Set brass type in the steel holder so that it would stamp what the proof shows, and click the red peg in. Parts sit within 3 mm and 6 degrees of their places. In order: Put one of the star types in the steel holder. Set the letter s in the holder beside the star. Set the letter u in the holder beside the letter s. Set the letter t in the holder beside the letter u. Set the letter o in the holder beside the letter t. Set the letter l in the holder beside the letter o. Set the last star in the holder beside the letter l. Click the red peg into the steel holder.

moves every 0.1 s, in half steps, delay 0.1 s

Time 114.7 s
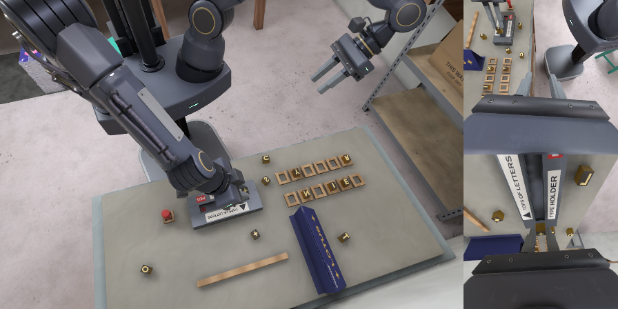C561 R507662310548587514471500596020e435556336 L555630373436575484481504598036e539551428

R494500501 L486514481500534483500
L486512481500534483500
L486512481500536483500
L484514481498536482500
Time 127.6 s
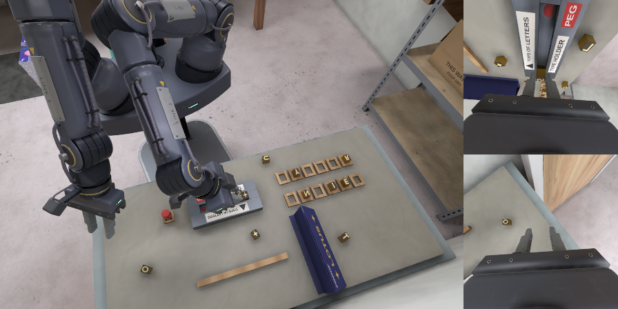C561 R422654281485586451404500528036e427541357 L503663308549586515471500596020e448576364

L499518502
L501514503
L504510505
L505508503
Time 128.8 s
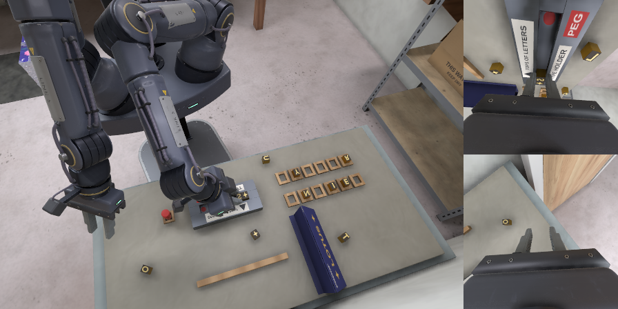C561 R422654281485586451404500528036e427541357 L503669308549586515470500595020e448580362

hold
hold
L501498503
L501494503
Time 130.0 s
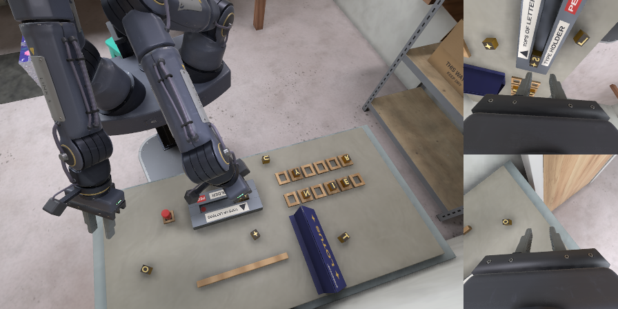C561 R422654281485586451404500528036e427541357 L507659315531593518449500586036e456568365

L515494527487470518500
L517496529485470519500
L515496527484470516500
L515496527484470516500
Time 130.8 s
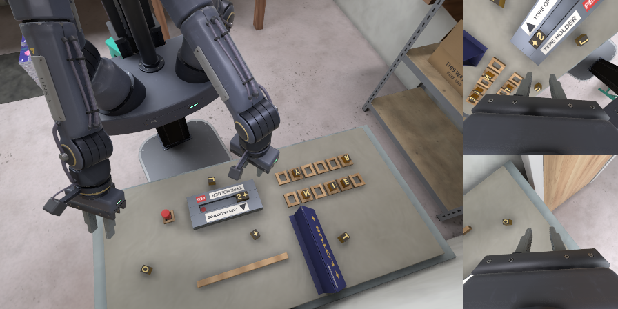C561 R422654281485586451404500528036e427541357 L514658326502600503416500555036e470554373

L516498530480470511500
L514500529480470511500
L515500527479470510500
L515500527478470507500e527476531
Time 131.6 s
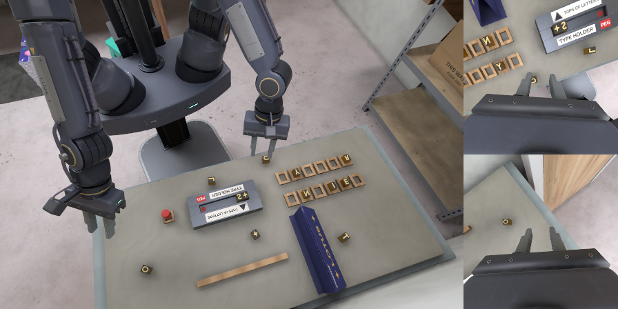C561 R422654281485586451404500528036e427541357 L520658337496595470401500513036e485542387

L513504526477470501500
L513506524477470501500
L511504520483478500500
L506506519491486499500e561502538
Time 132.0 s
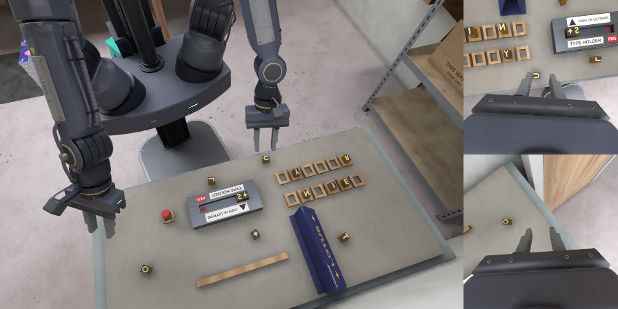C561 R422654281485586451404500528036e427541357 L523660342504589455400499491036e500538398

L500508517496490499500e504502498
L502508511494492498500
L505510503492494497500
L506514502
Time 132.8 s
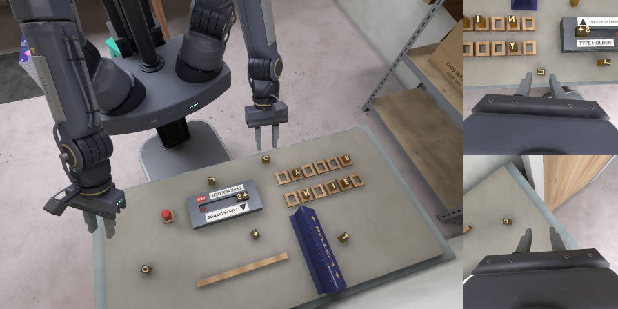C561 R422654281485586451404500528036e427541357 L525663345509587451402500483036e500540395

hold
hold
hold
L497500501
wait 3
L501520491
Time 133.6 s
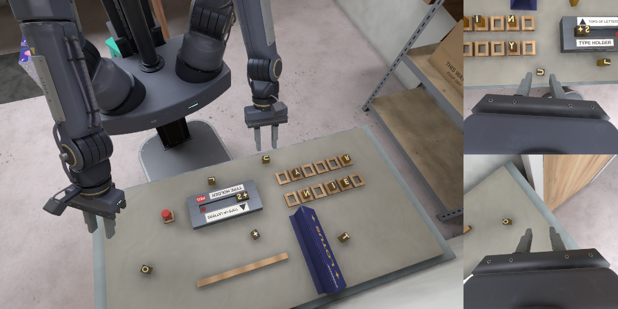C561 R422654281485586451404500528036e427541357 L525664345509587451402500483036e499540394

L502540480
L503544475
L502534480
L501518488
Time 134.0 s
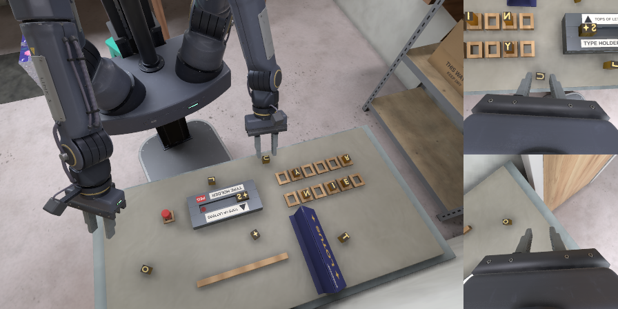C561 R422654281485586451404500528036e427541357 L525669342509587451402500483036e497546383

L499510497
L500502500
L500500500
hold
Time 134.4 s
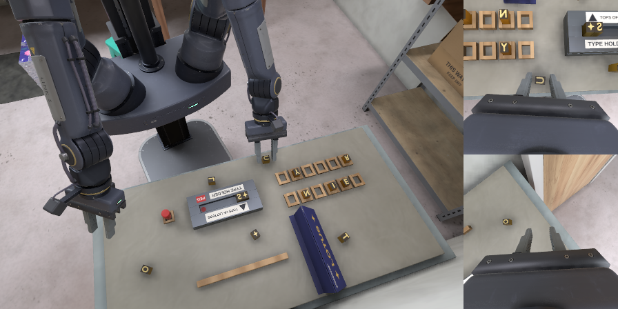C561 R422654281485586451404500528036e427541357 L525673339509587451402500482036e496549379

hold
hold
L499498502500500500464
hold
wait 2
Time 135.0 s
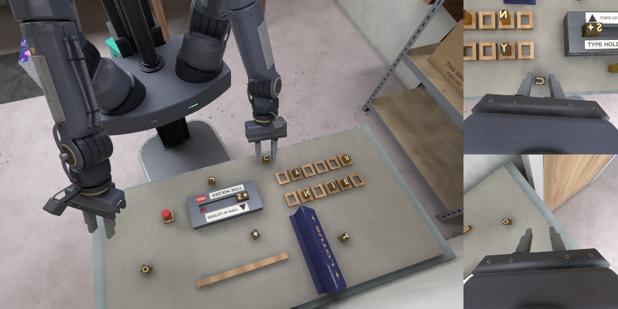C561 R422654281485586451404500528036e427541357 L525673339509587451402500483026e496549379

hold
hold
L499486502
L499462502
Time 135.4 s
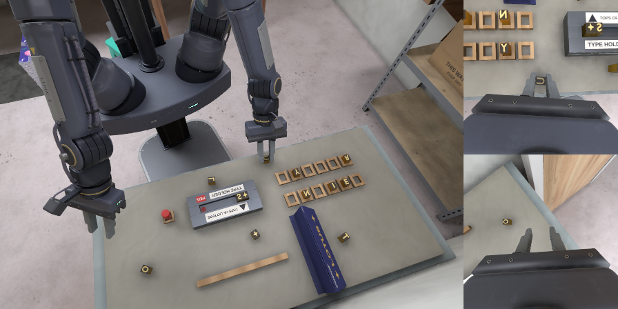C561 R422654281485586451404500528036e427541357 L525673339509587451402500483020e496549379

L492448497500508500500
L482450487502522501500
L482456477500532500500
L484468474498534499500
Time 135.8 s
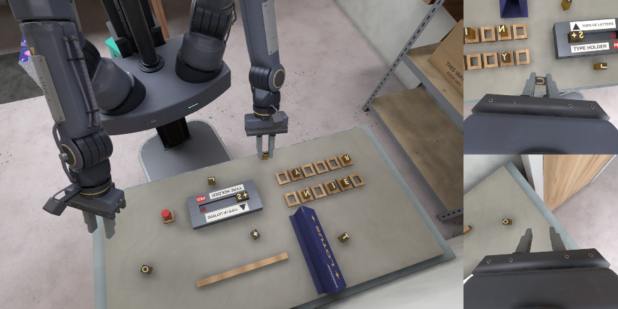C561 R422654281485586451404500528036e427541357 L523663337504587451400500493020e503542393

L478478475498536499500
L474486475500538500500
L472488473500538500500
L474490475500538500500
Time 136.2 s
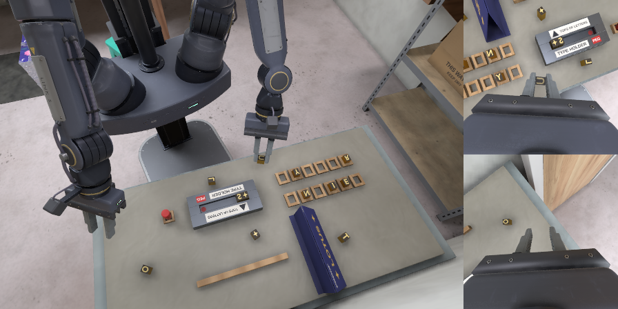C561 R422654281485586451404500528036e427541357 L519659331491587451402500519020e506541396

L475492476500538500500
L474494475500538500500
L475496473500538500500
L475496473500536500500
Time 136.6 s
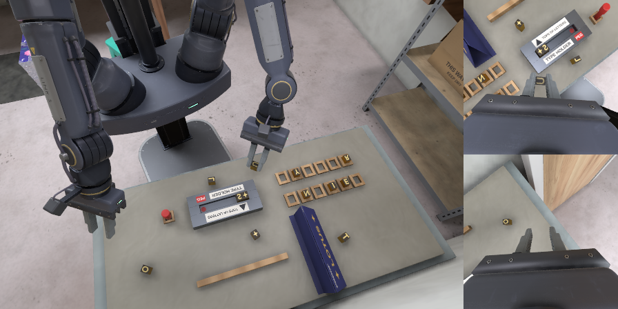C561 R422654281485586451404500528036e427541357 L514658325478587456411500545020e504543391

L475498473499536502500
L474498475499536502500
L475498473500536500500
L473498472498538499500
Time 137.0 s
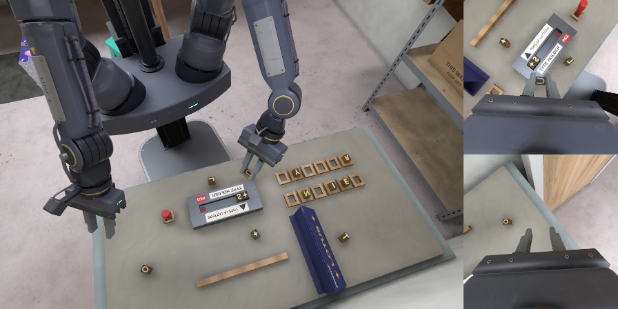C561 R422654281485586451404500528036e427541357 L508658319466587463426500568020e503546385

L475500473498536499500
L475500473500536500500
L475500473500536500500
L475502473500538500500
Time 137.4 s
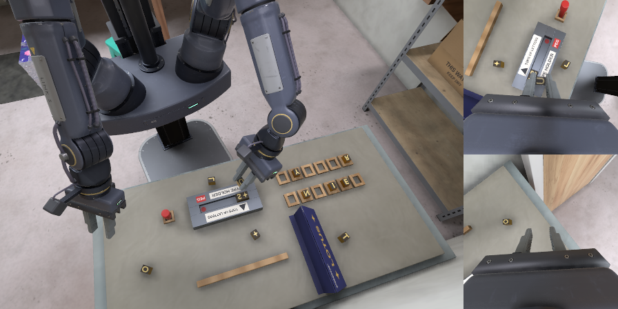C561 R422654281485586451404500528036e427541357 L503658313458587474447500585020e503551379

L475504476499534502500
L477506477499528502500
L484510481500520500500
L490516490498510499500
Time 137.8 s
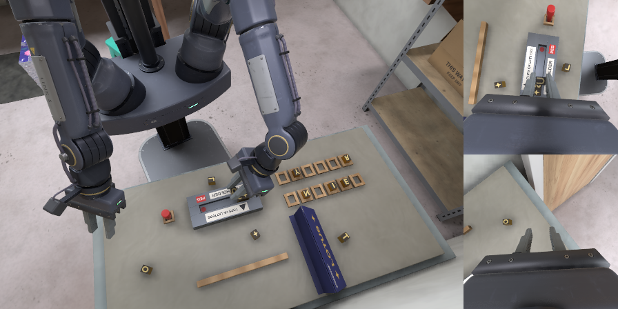C561 R422654281485586451404500528036e427541357 L498660308452587484469500595020e502557372

L497514498
L499508502500500500500
hold
hold
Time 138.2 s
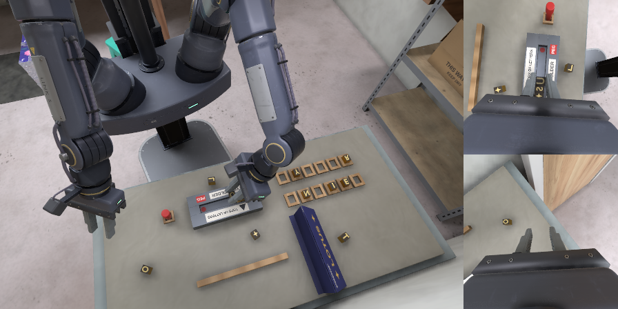C561 R422654281485586451404500528036e427541357 L497662307452587486471500596020e502559369

hold
hold
L499510502
L498522503
L498524503
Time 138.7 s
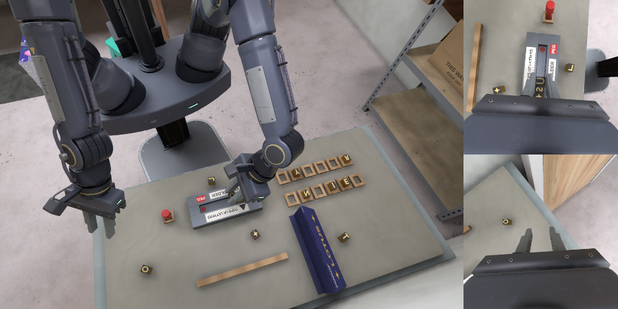C561 R422654281485586451404500528036e427541357 L497664307452587486471500596020e503560369

L501518503
L502514501
L503510502
L503506502
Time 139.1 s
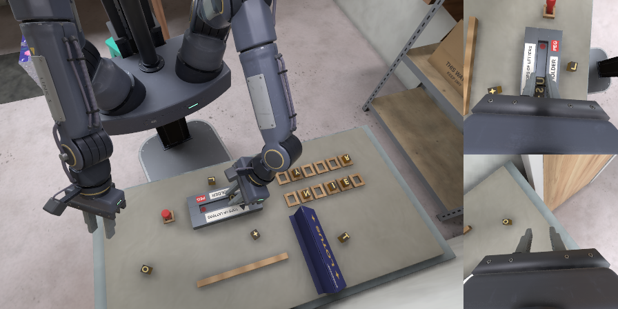C561 R422654281485586451404500528036e427541357 L498668307452587486471500596020e503562367

L502504504
L501504503
L501504503
L501502503500502500500
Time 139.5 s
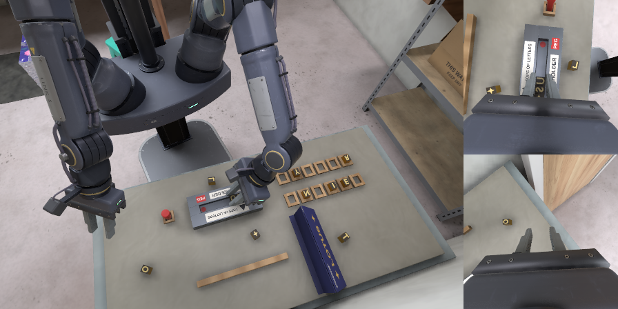C561 R422654281485586451404500528036e427541357 L498669307452587486471500596020e504563367

hold
hold
L499504502500500500516
hold
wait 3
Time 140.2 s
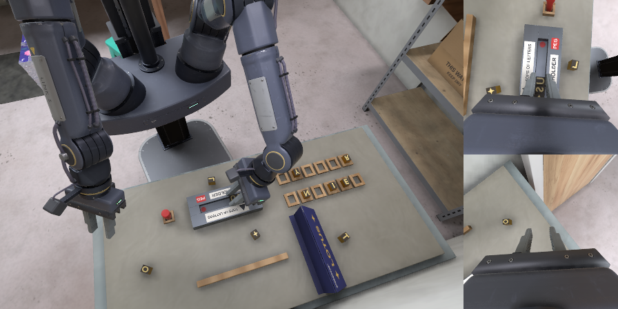C561 R422654281485586451404500528036e427541357 L498669307452587486472500596020e504563367

hold
hold
hold
L502484501
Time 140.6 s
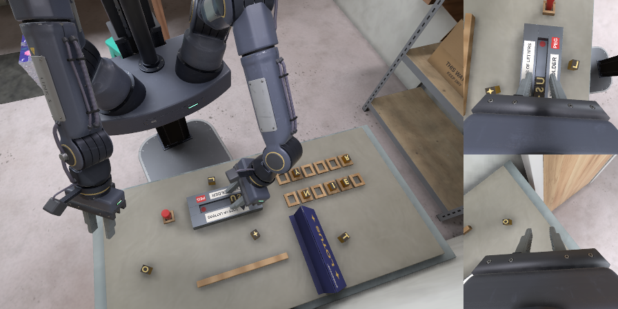C561 R422654281485586451404500528036e427541357 L498670307452587486472500596036e504563366

L504460501
L517442497502506494500
L536436491503516485500e478486504
L548442487505524479500
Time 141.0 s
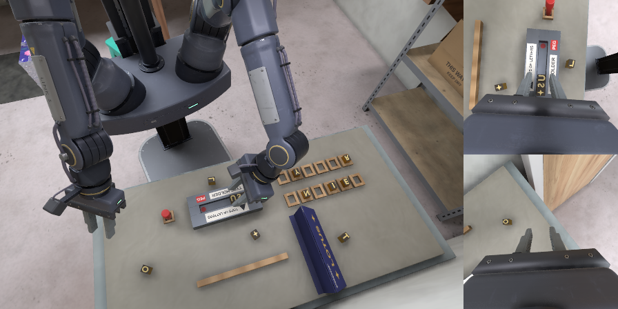C561 R422654281485586451404500528036e427541357 L501661306454588488475500597036e503560369

L552452488504528476500
L552462488503530475500
L554466486501530474500
L555470484499530473500
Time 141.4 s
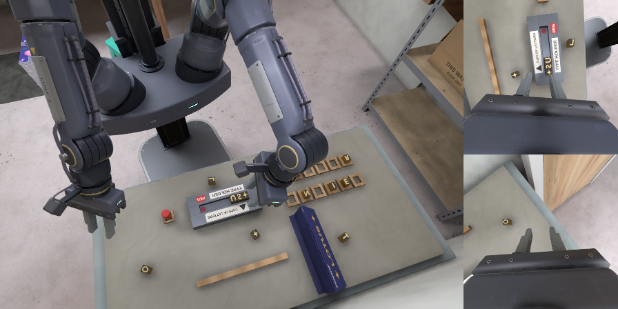C561 R422654281485586451404500528036e427541357 L512652303469595498495500600036e500560368

L556474485499530473500
L559478485498530474500
L562484484497530473500
L562488484494528474500
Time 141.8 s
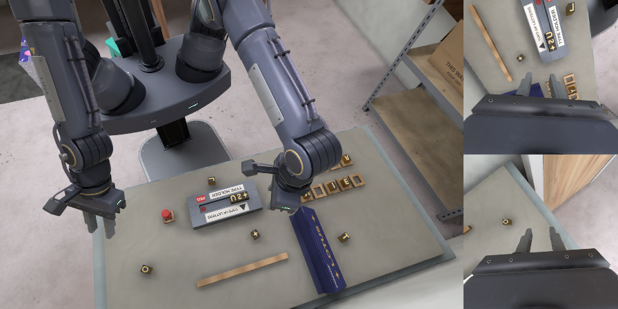C561 R422654281485586451404500528036e427541357 L525647299488599502518500598036e499563365

L560492483493528475500
L565496484491530474500
L562500484490530476500
L562502484488530475500
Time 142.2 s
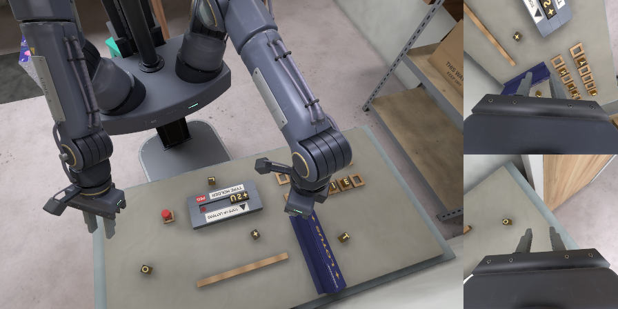C561 R422654281485586451404500528036e427541357 L538646296507600497538500592036e499564364

L561504486487528476500
L562508484486530478500
L559514485486530478500
L559522485483530479500
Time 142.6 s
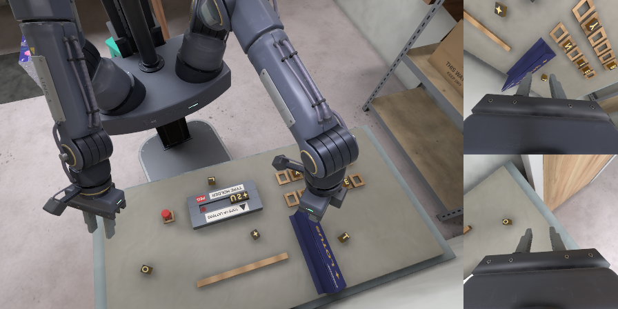C561 R422654281485586451404500528036e427541357 L551647292521597485558500582036e501564365

L555526484482528480500
L555530487482528480500
L551534486481530482500
L547536489481526485500
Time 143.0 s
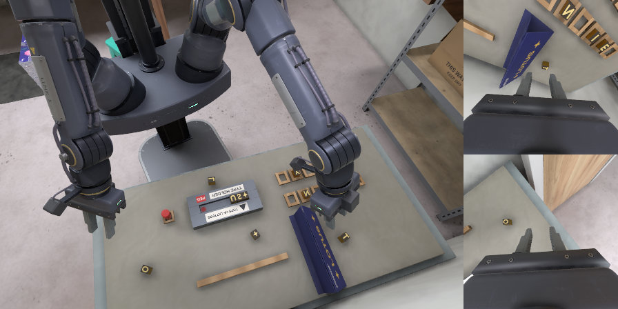C561 R422654281485586451404500528036e427541357 L563654288530590468574500568036e507565366

L543538491484522489500
L532536493488516492500
L517528497
L506518499
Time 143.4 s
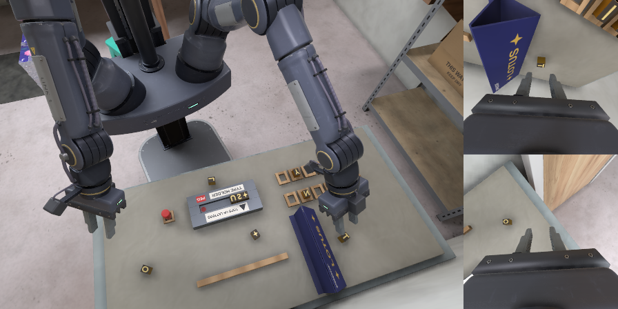C561 R422654281485586451404500528036e427541357 L571662286531584455583500556036e517568368

L498508499
hold
hold
hold
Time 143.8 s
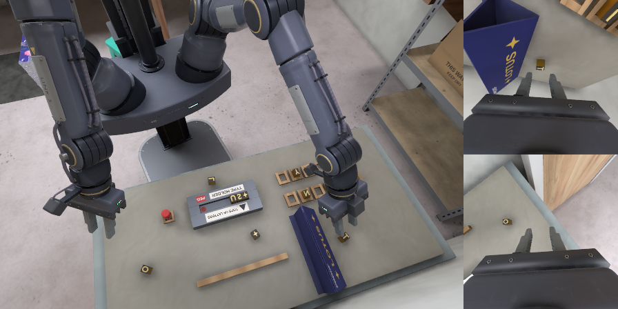C561 R422654281485586451404500528036e427541357 L572664286531584455583500556036e518570367

hold
L503520492
L507538483498502499500
L510542482
L510530485
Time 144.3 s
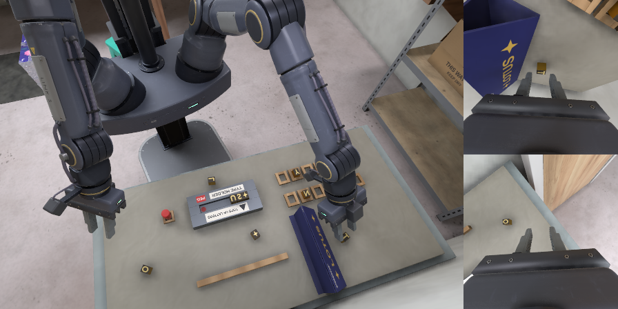C561 R422654281485586451404500528036e427541357 L573669283531584454583500555036e519574365

L506518492
L502508497
L500502500
hold
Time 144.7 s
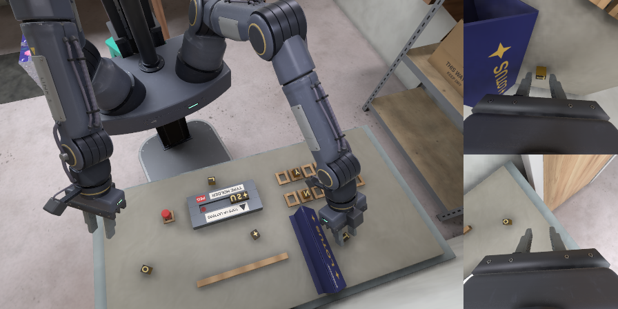C561 R422654281485586451404500528036e427541357 L574673282531584454583500555036e521579363

hold
hold
L497498501500500500464
hold
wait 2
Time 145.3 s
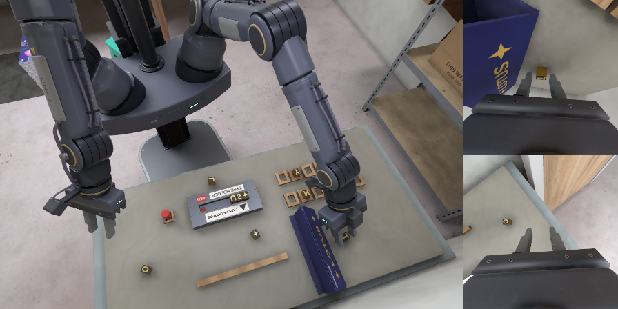C561 R422654281485586451404500528036e427541357 L574673281531583454583500555036e521580363

hold
hold
R508502498 L499484502
R524508490 L499460502
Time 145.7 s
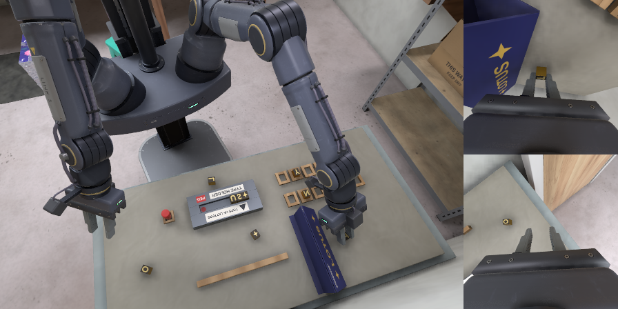C561 R422654281485586451404500528036e427541357 L574673281531583454583500555020e521580363

R544512479 L487438505500506500500
R562512470 L468430512500518500500
R572510467 L454434517500528500500
R577508466 L453446516500534500500
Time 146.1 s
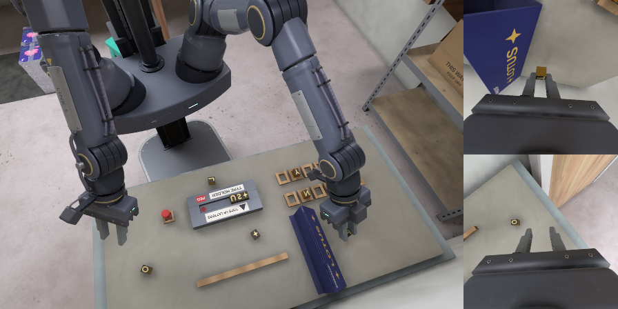C561 R431657277485586451404500528036e432544354 L571663282528583452586500551020e520572367

R568512469 L451456515500538500500
R554522474 L451460515500538500500
R535526485 L449462518500538500500
R513522495 L449466518502538501500
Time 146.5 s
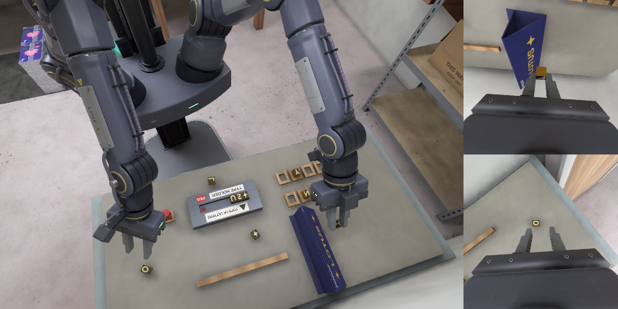C561 R445660270485586451404500528036e439551349 L561653285515583447596500526020e524562378

R503514499 L447470517500538500500
L441472518500538500500
R499500502 L441480518500538500500e512492525
L441484518500538500500
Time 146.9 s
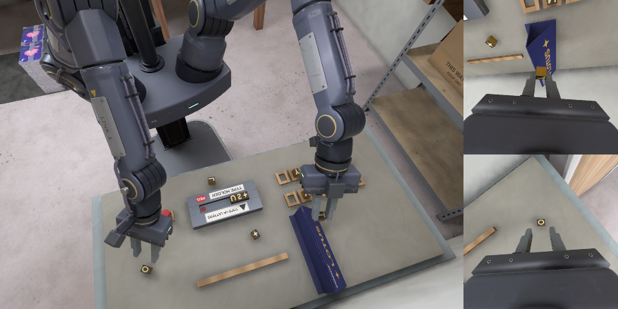C561 R448663269485586451404500528036e442554347 L549646289500584445600499498020e529558386

L440488519500538500500
L439492521502538501500
L438496520502538501500
L439498518500536500500
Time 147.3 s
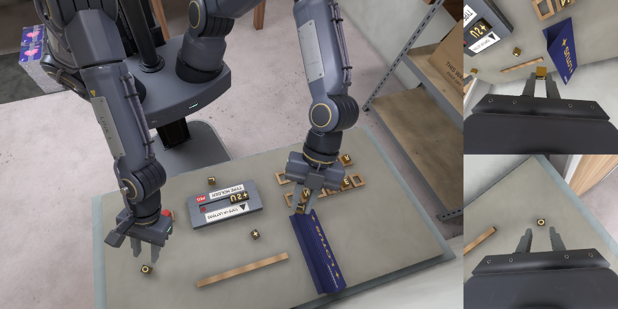C561 R448663269485586451404500528036e442554348 L537644293484584448595499470020e531557391

R497500501 L439500518499538502500
L440500519500538500500
L439504518500538500500
L439508518500538500500
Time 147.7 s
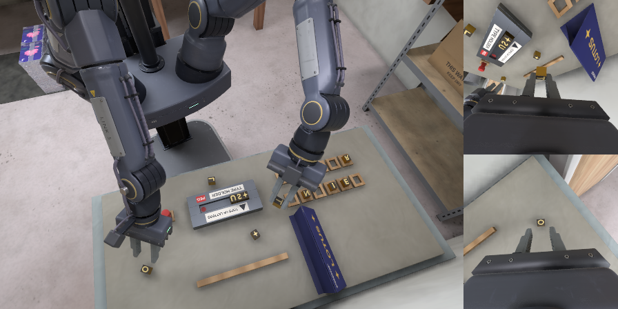C561 R447664269485586451404500528036e442554347 L524644296470584454584500445020e534558393

L440514519500536500500
L441516518500538500500
L443520519500538500500
L447526517500538500500
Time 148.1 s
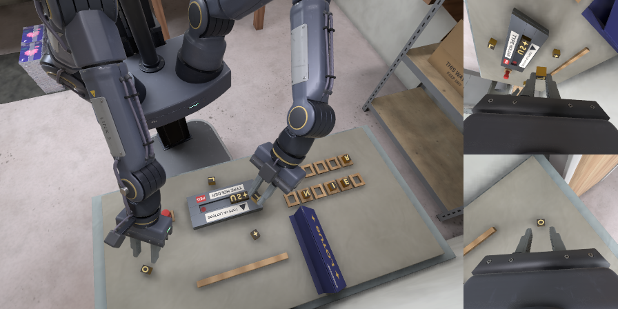C561 R447664269485586451404500528036e442554347 L511647300459584464565500424020e535561391

L447530517500538500500
L448532515500538500500
L450536516500534500500
L453538516500526500500
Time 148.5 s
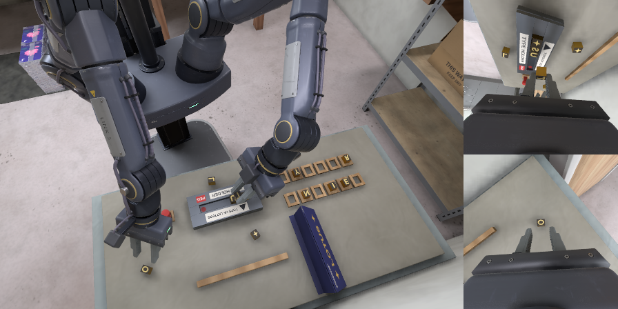C561 R447664269485586451404500528036e442554347 L501654303451584477542500409020e536566386

L465534512500518500500
L481526506
L492518504
L499508502
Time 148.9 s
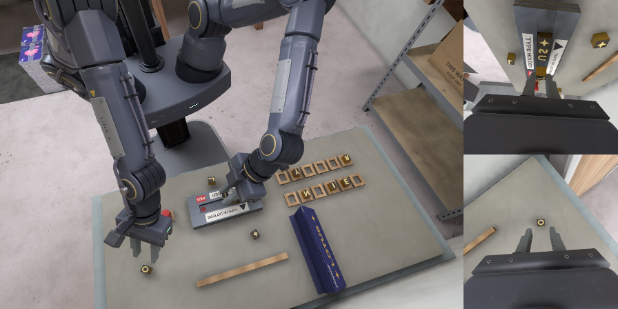C561 R447664269485586451404500528036e442554347 L493661306448584484528500404020e536571381

hold
L499500502
hold
hold
hold
